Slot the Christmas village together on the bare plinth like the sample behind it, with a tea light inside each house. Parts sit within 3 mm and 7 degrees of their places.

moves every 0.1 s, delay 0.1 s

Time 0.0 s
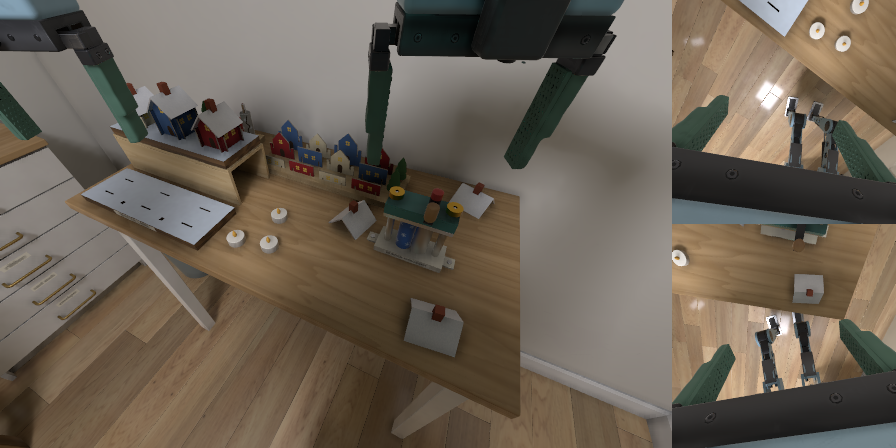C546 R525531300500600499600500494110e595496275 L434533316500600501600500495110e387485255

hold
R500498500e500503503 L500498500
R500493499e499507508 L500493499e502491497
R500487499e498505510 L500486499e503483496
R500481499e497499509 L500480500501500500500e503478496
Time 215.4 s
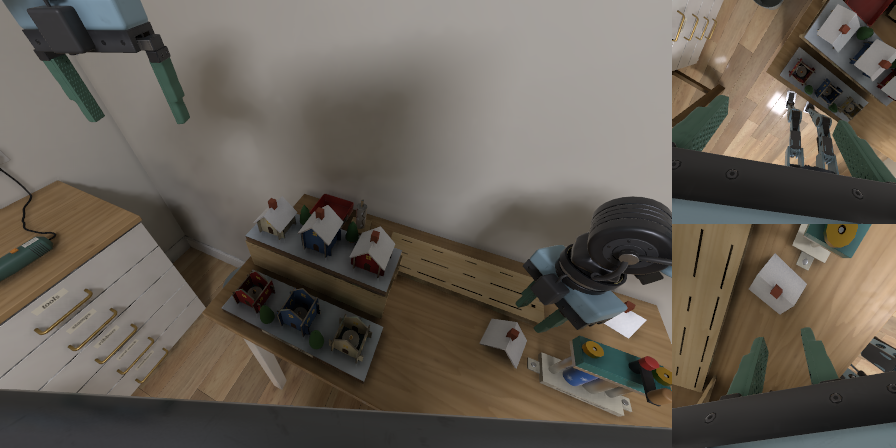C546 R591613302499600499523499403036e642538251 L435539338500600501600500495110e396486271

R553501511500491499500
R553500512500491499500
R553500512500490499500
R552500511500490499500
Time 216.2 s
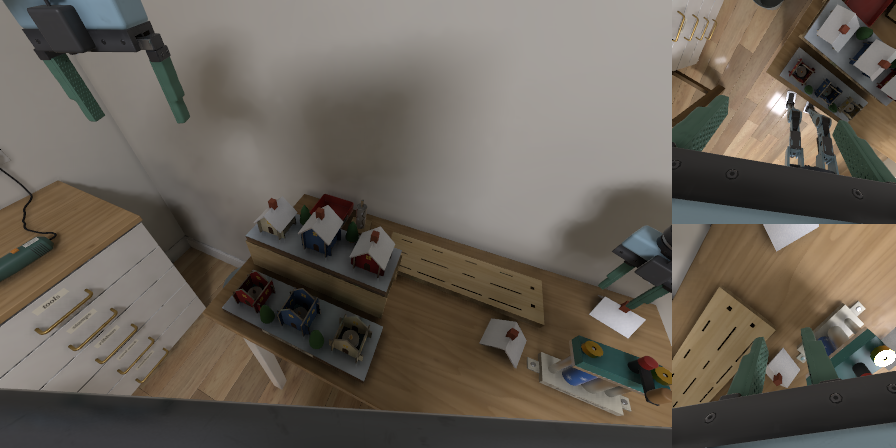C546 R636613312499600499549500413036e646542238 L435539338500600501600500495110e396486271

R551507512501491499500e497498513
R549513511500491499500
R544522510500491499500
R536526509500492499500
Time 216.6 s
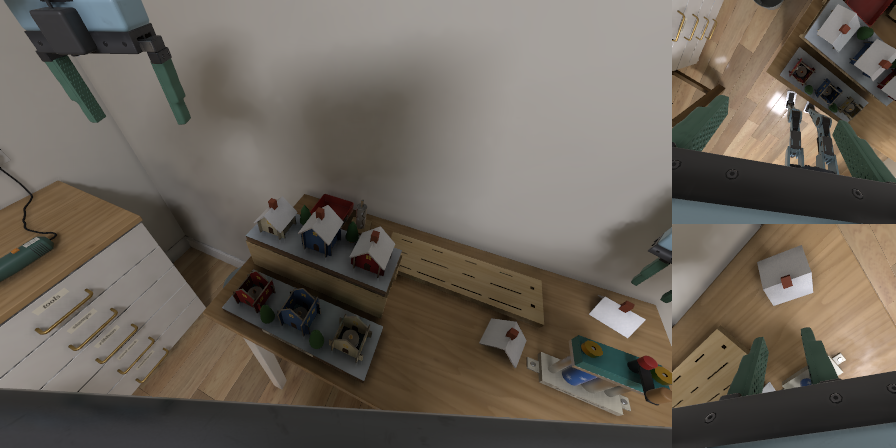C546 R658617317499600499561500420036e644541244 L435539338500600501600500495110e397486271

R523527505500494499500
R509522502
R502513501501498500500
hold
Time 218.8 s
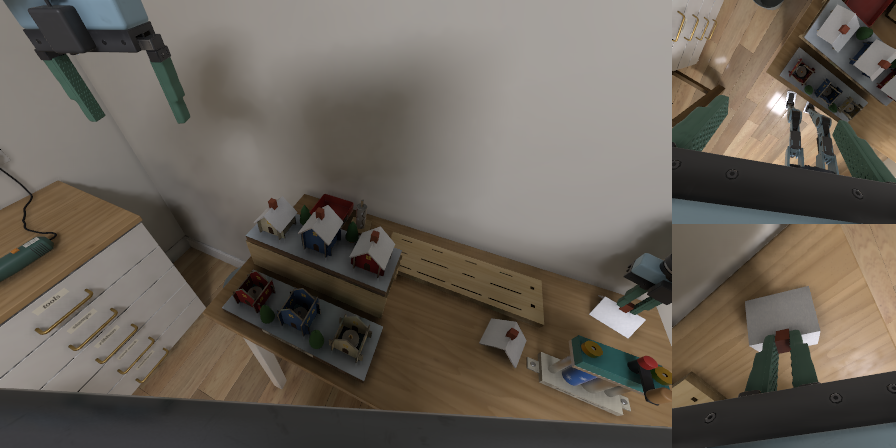C546 R666641319500600499566499425014e639551257 L435539338500600501600500495110e397486271

hold
R497491501
R492482501
R479476501e506483489
R467473501
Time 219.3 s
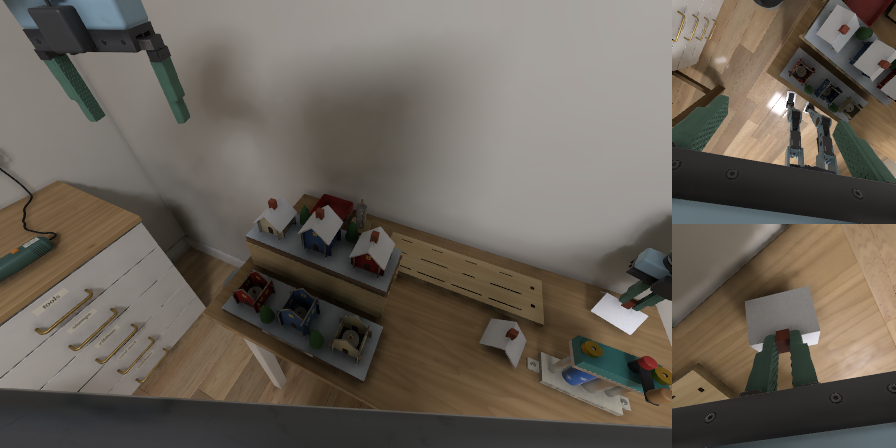C546 R664636320500600499566499425014e640549256 L435539338500600501600500495110e396486271

R459472502
R455475501
R452476502
R452478502
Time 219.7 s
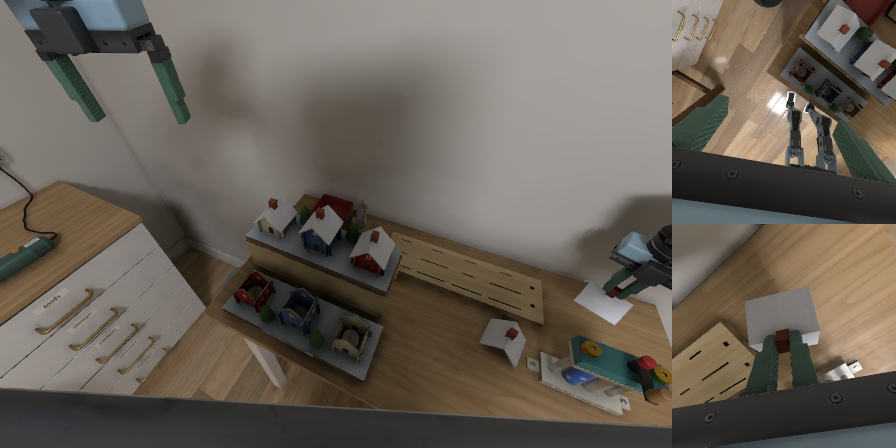C546 R646625321500600499566499425014e642543250 L435539338500600501600500495110e397486271

R451478503
R451479503e497489507
R451480502
R451479502
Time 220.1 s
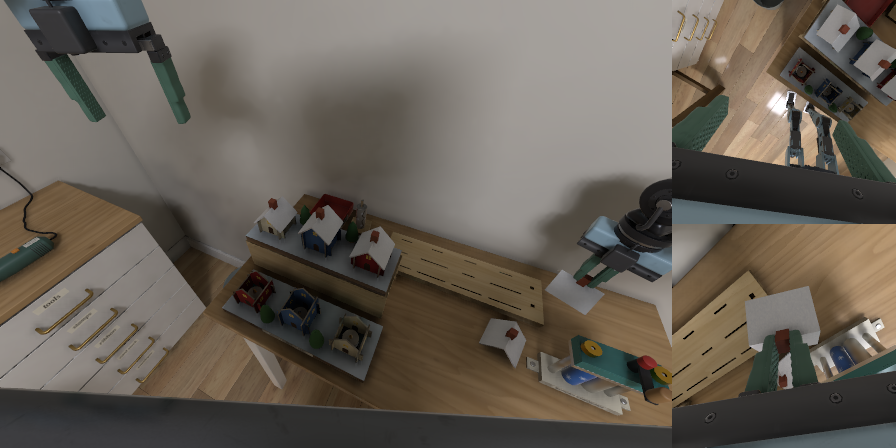C546 R624615322500600499566499425014e642539250 L435539338500600501600500495110e397486271

R452479502
R452479502
R450480502e489487520
R451482502e487485522
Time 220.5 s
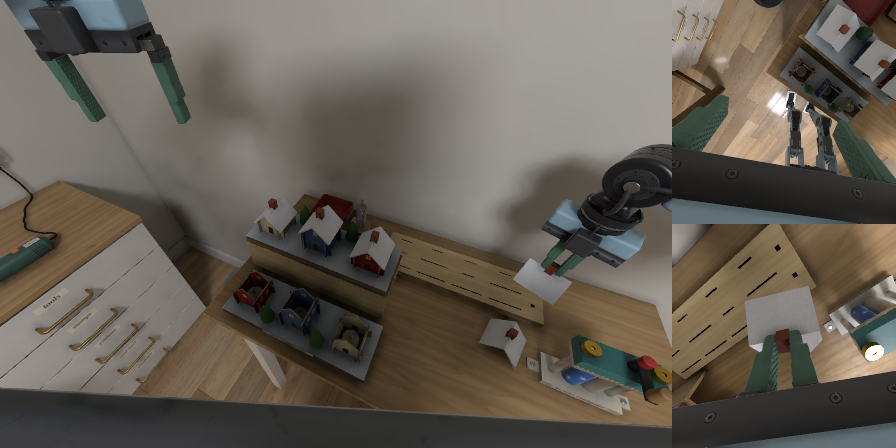C546 R603606323500600499566499425014e639535256 L435539338500600501600500495110e397486271

R452484502e485486523
R454487502e484489523
R465494502500500501500
R477503501
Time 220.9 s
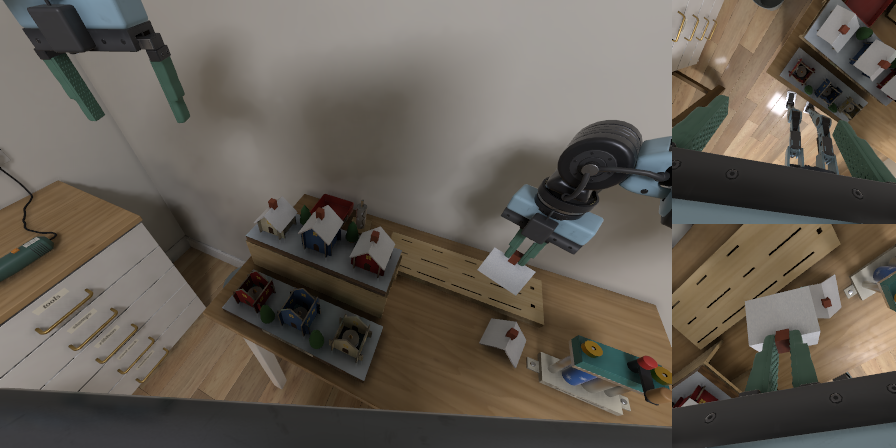C546 R583600324501600499566499425014e633529266 L435539338500600501600500495110e397486271

R489503501
hold
hold
hold
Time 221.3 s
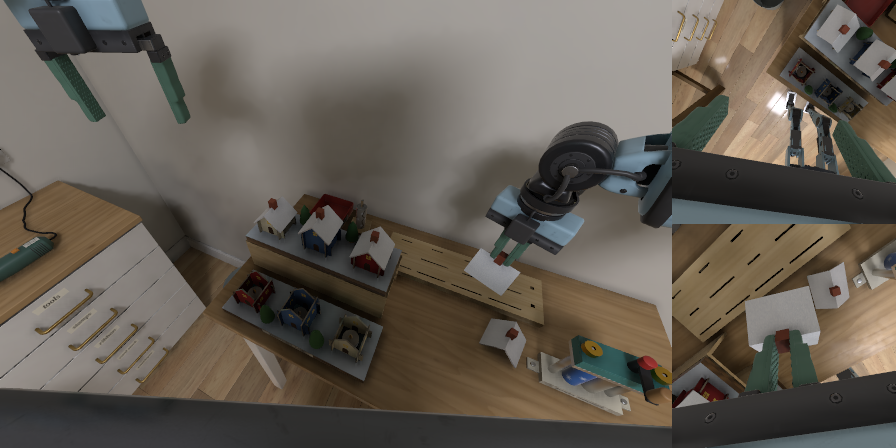C546 R579601324500600499566499425014e630529270 L435539338500600501600500495110e397486271

B500503499
B500507497
R499500500 B499512494
B498517492
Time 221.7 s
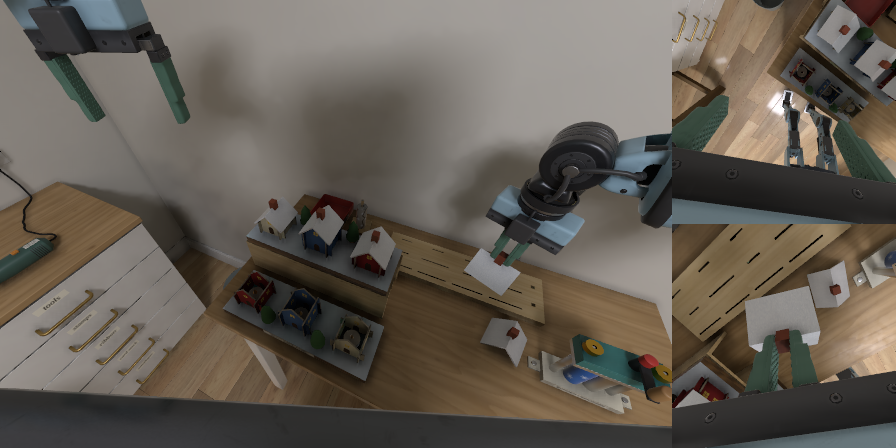C546 R579601324500600499566499425014e630529270 L435539338500600501600500495110e397486270

B498522490
B498526489
B498529487
B498532486
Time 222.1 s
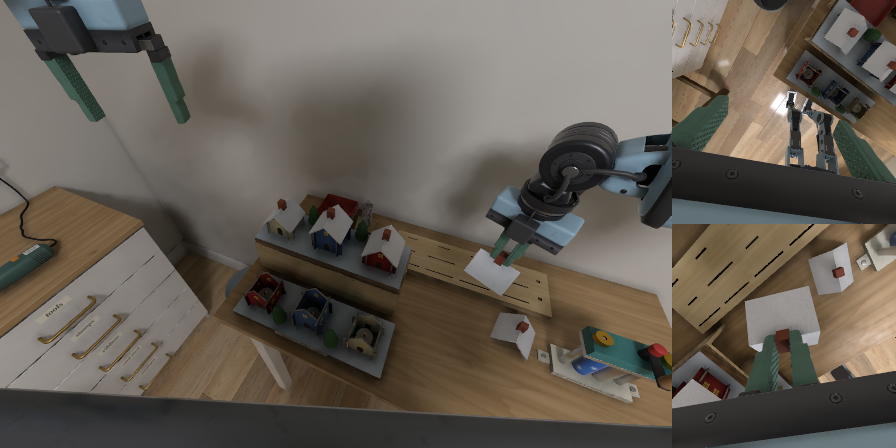C546 R579601324500600499566499425014e631529271 L435539338500600501600500495110e398486270

B498534484
B498536483
B498536483
B497536484
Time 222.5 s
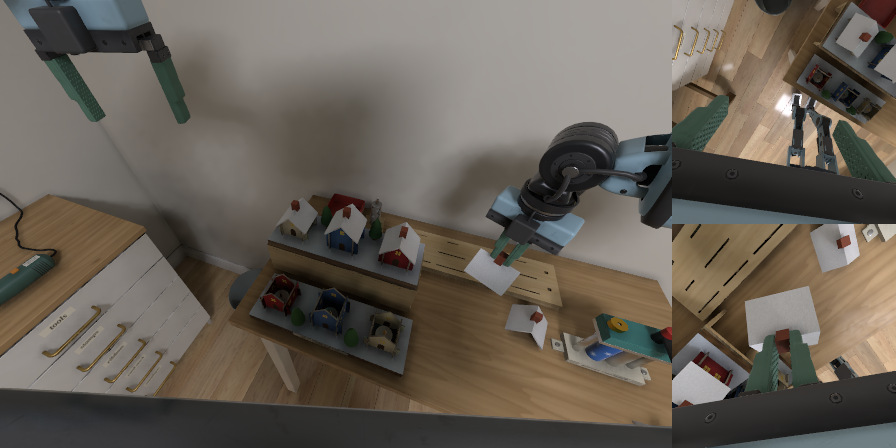C546 R579601324500600499566499425014e632529271 L435539338500600501600500495110e398486270

B497536484
B498535484
B498534484
B498531486
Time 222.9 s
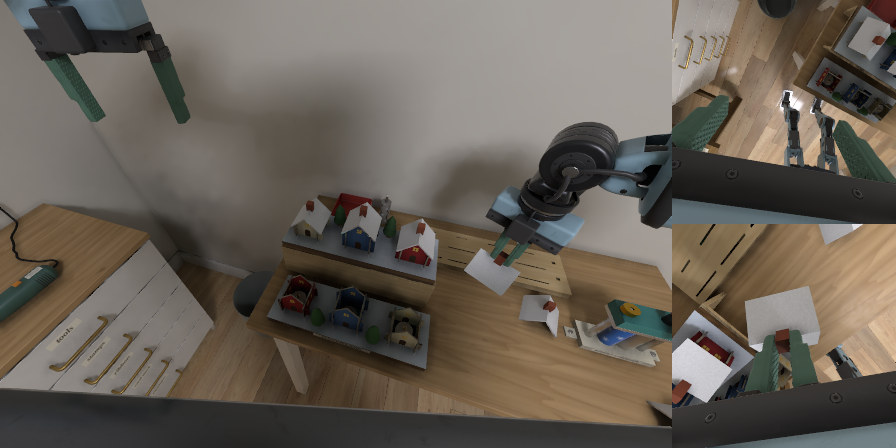C546 R579601324500600499566499425014e632529271 L435539338500600501600500495110e398486270

B498527488
B498523489
B498520491
B499516493
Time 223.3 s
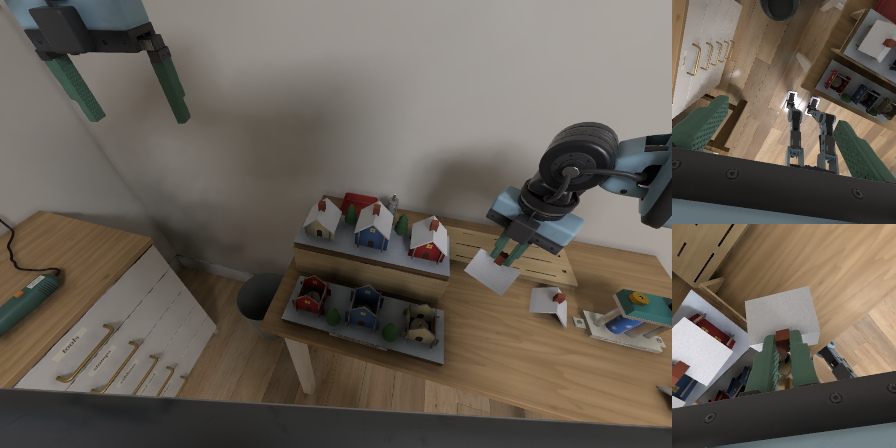C546 R579601324500600499566499425014e631529270 L435539338500600501600500495110e398486270

B500511495
hold
hold
hold
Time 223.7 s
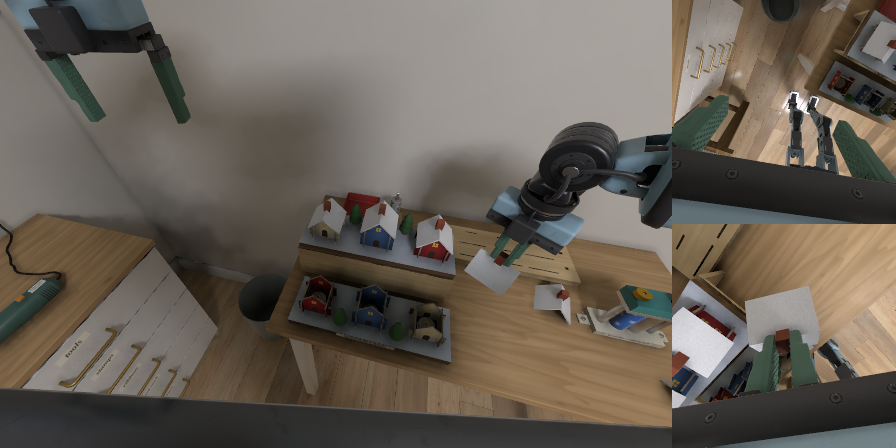C546 R579601324500600499566499425014e631529270 L435539338500600501600500495110e397486271

hold
hold
hold
hold
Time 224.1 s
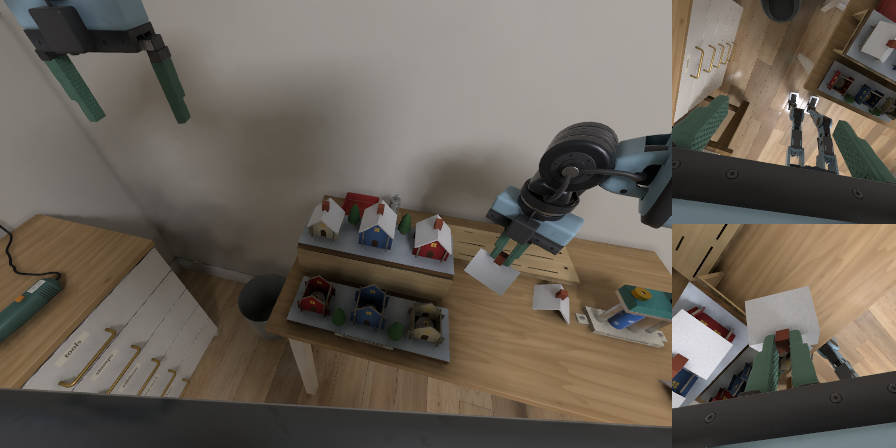C546 R579601324500600499566499425014e630529270 L435539338500600501600500495110e397486271

hold
R493501496500503500500
R483501492500506500500
R471502489500509500500
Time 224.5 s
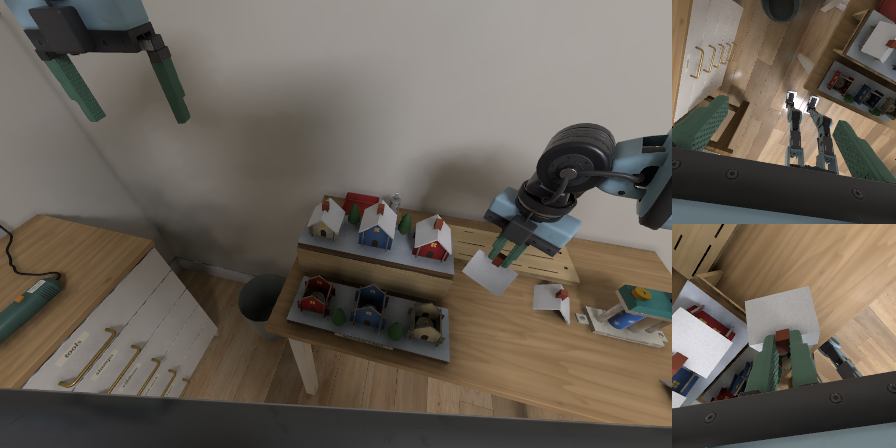C546 R577601323500600499564499423014e630529270 L435539338500600501600500495110e396486271

R461503487500512500500
R455504487500514501500e480493521
R452504489500515501500
R450504492500516500500
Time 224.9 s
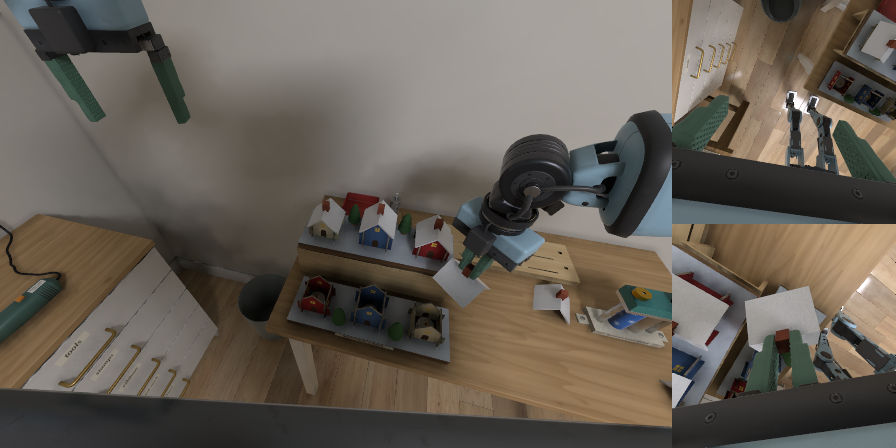C546 R560602317500600499548499413014e624527277 L435539338500600501600500495110e397486271

R450504495500516500500
R450503499500515501500
R449502503500515501500e459497526
R450502505500516500500e455497524
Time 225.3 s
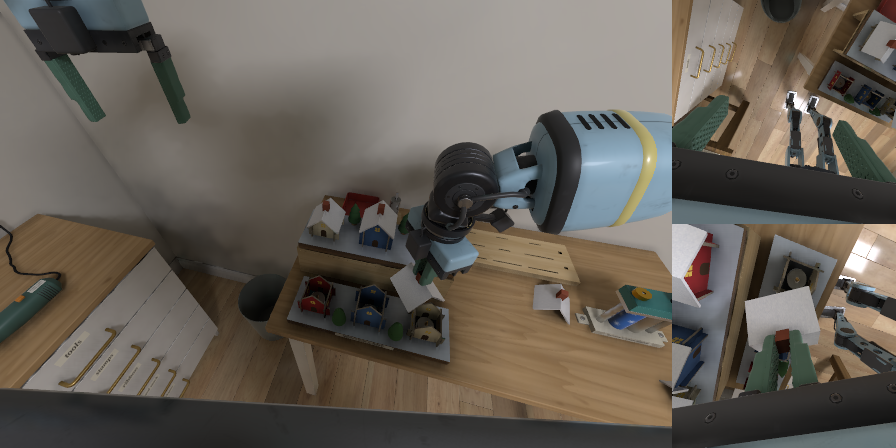C546 R538604316500600499527499404014e609526289 L435539338500600501600500495110e397486271

R451502508501516500500e455499521
R451502511501516501500e455502518
R451503512500515501500e454504516
R452502513500515500500
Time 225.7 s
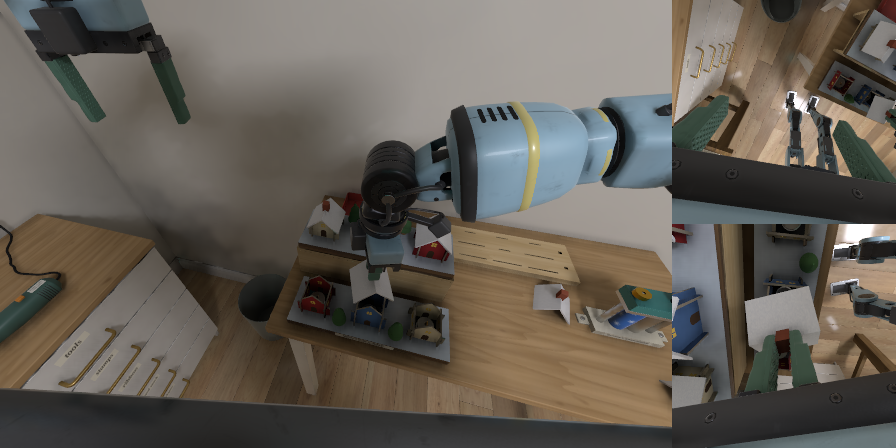C546 R517605320500600500503500400014e589526299 L435539338500600501600500495110e397486271

R453505513500515500500
R455507513501515500500
R460509512501513500500
R471510509500509500500
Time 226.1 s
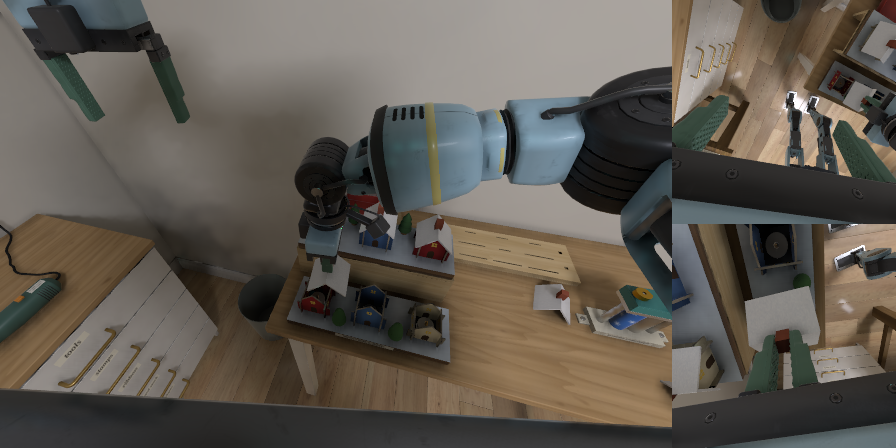C546 R496607326501600500480500402014e568529303 L435539338500600501600500495110e397486271

R482511505500505501500
R493507502
hold
hold
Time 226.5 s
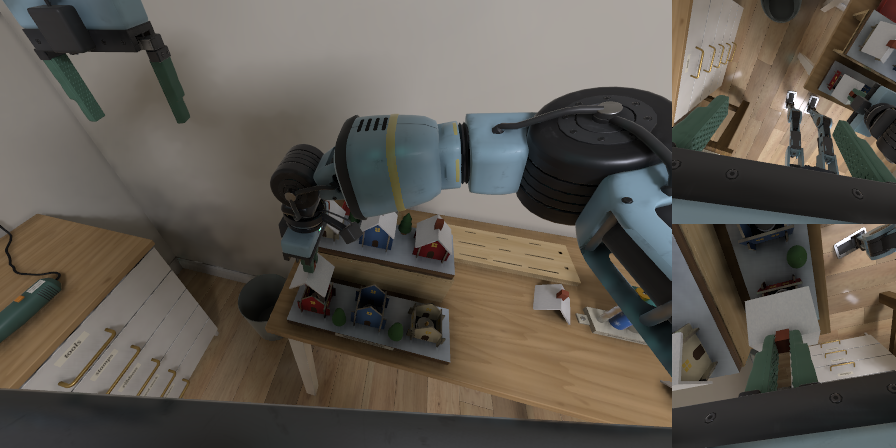C546 R490611328500600500474500403014e559533304 L435539338500600501600500495110e397486271

R500500500
R500502500
R502508500
R503515499500500499500
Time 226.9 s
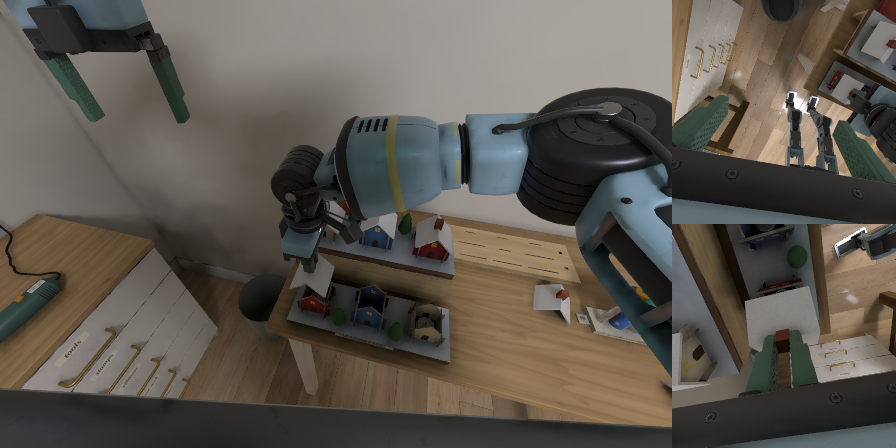C546 R490611328500600500474500403014e559533304 L435539338500600501600500495110e397486271

R503520499
R502521499
R502520499
R501519500
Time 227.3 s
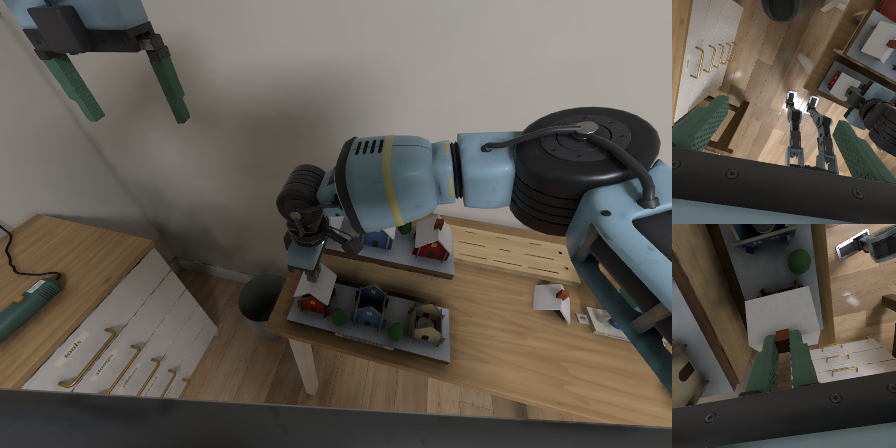C546 R491620327501600500474500403014e558537304 L435539338500600501600500495110e397486271

R500517500
R500514500
R500509500
hold
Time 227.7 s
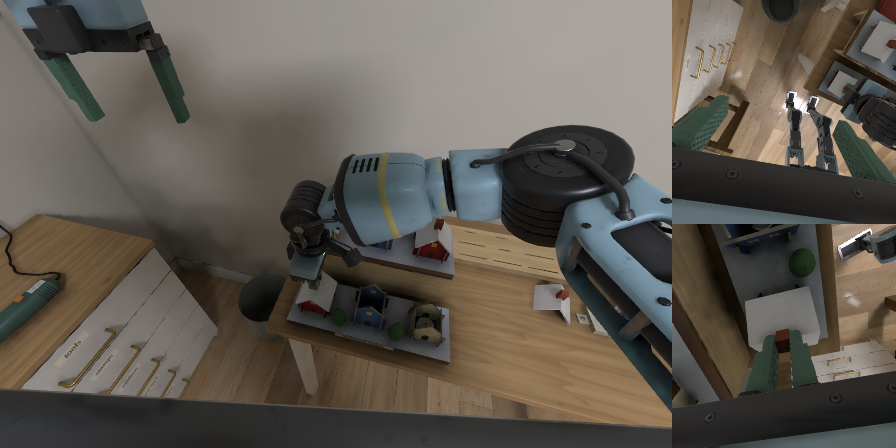C546 R491627327501600500474500403014e558542304 L435539338500600501600500495110e397486271

hold
R500501500500500500516
hold
R500500500
hold
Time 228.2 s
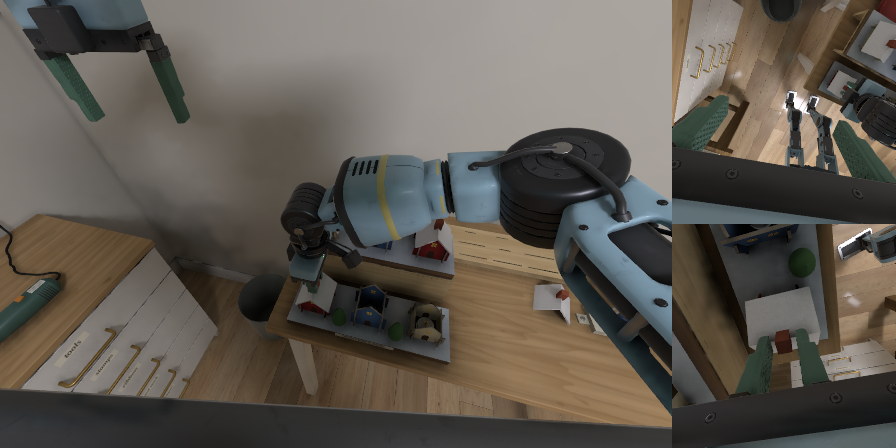C546 R491627327501600500474500403030e557543304 L435539338500600501600500495110e397486271

R500498500
R500491500
R503483500
R516479497500501500500e517480499
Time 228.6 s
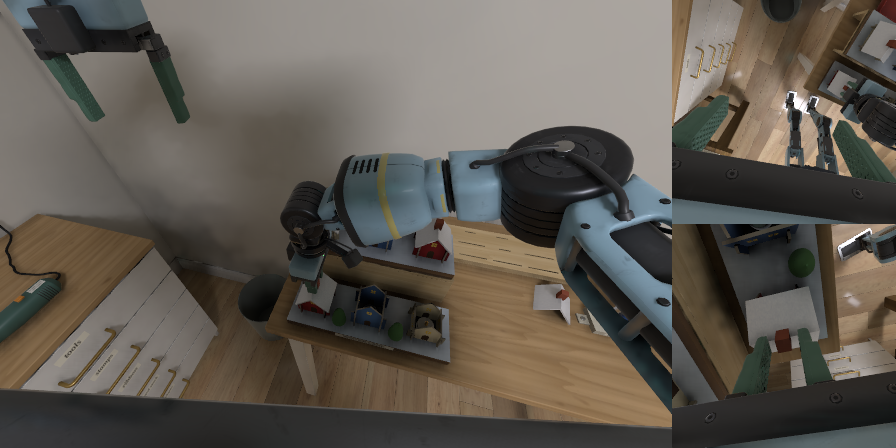C546 R491625327501600500474500403030e558542304 L435539338500600501600500495110e397486271

R531479493500502500506
R543484491500503500500
R549494489499503500500
R552497490
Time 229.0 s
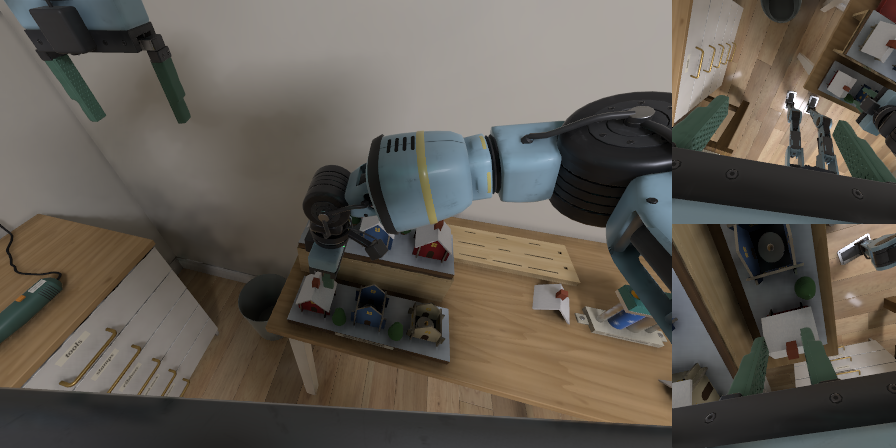C546 R503617325501600500472500404036e570533304 L435539338500600501600500495110e397486271

R552499490500502500500
R551500489500503500500
R551501489499503499500e544493483
R551500491500503499500e542493480
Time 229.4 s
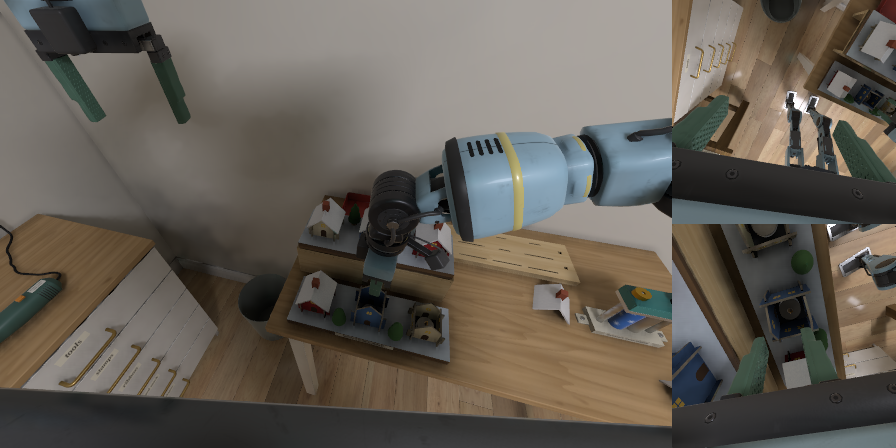C546 R525617320500600500468500405036e592530299 L435539338500600501600500495110e397486271

R551501493500503500500e543496477
R553501494500503500500e542499474
R553502495499503499500e540502472
R552500498500503500500e537501469
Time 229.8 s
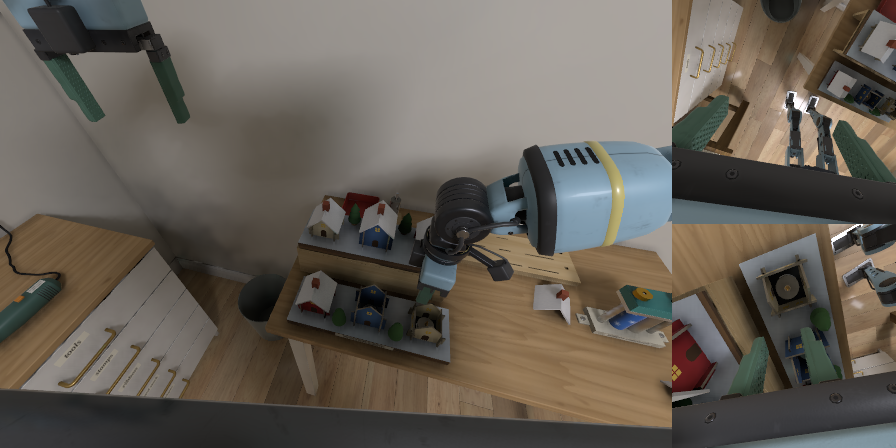C546 R548617316500600500464500407036e611528288 L435539338500600501600500495110e396486271

R552501499500503500500e535504468
R553501501500503499500e535513466
R553501503500503499500e531515466
R553500505500503500500e525509468
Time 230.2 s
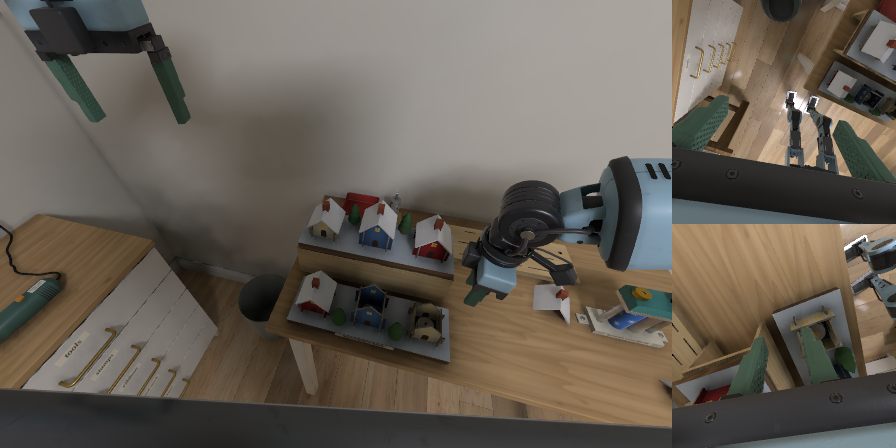C546 R571617315500600500460500409036e627531274 L435539338500600501600500495110e397486271

R553501506500503500500e520506471
R552501508500503499500e516507475
R551500510500503499500e513511478
R551503510500503500500
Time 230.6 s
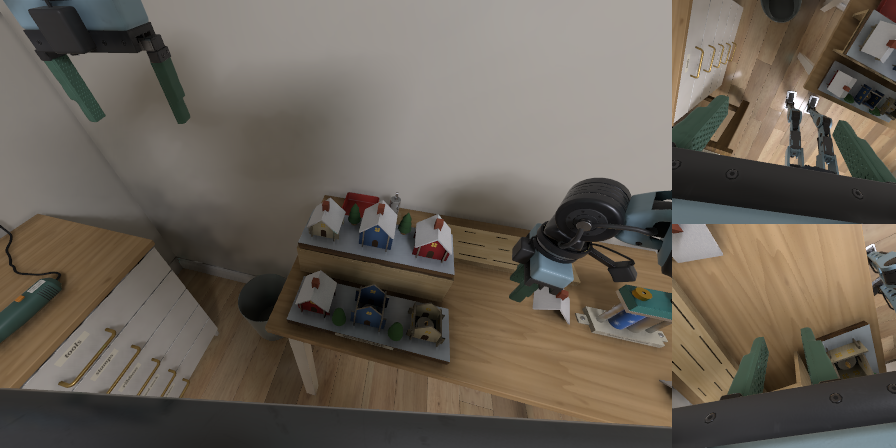C546 R594617318500600500455500410036e637535261 L435539338500600501600500495110e396486271

R552503510500503500500
R552504511500503499500
R550507511500503499500
R547513510500503500500
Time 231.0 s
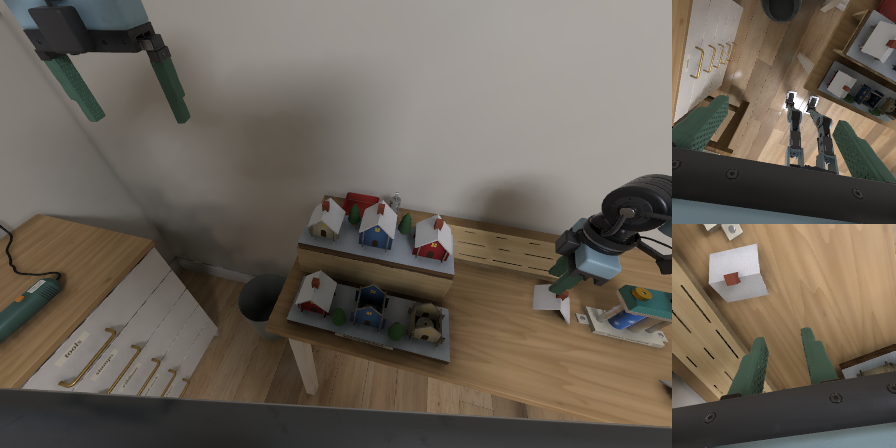C546 R616619322500600499452499413036e640539255 L435539338500600501600500495110e396486271

R541517509501502500500
R528519506501502500500
R514517503
R504511501
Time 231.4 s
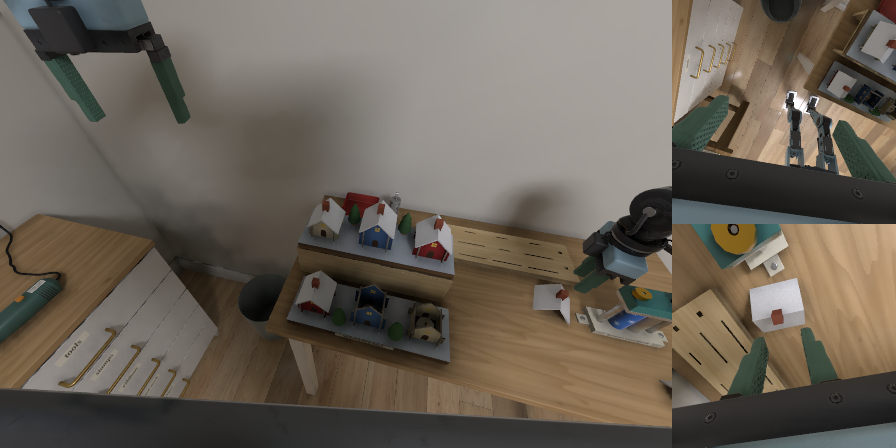C546 R633626326499600500448499414036e640542255 L435539338500600501600500495110e396486271

R501504500500500499500
R500500500
hold
R500501500
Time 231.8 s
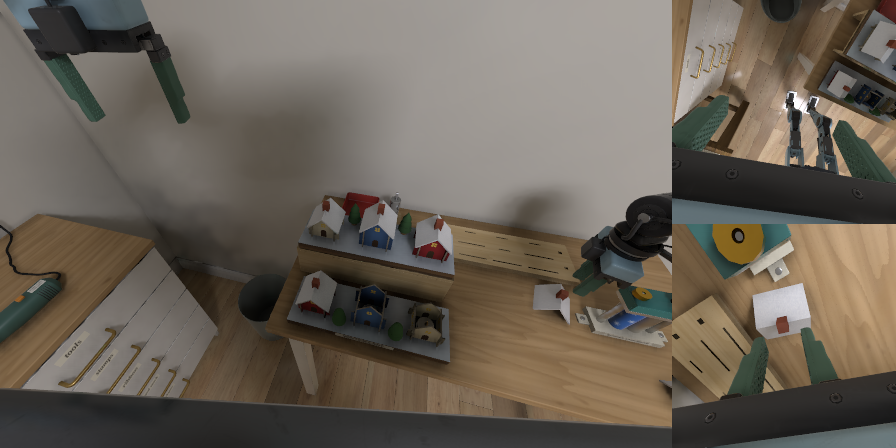C546 R635628326500600500448500415036e640543256 L435539338500600501600500495110e397486271

R500507501
R499515502e496502508
R499520502
R500522502
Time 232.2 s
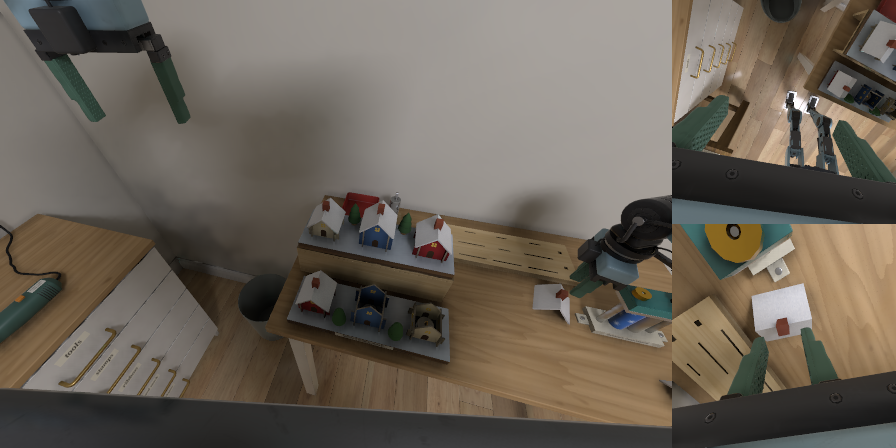C546 R635632327500600500448500415036e639544258 L435539338500600501600500495110e397486271

R500522500499500500500
R499517500
R500509500
hold
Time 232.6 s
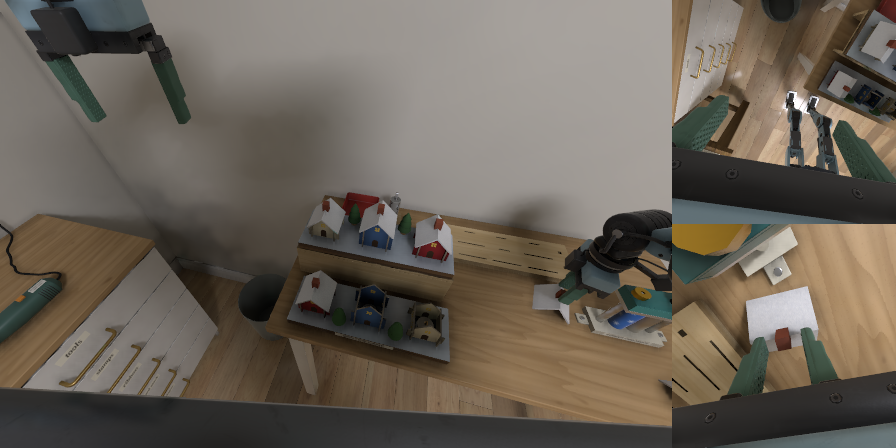C546 R634641327500600499448499415036e637547261 L435539338500600501600500495110e397486271

hold
R500499500500500500474
hold
R500500500
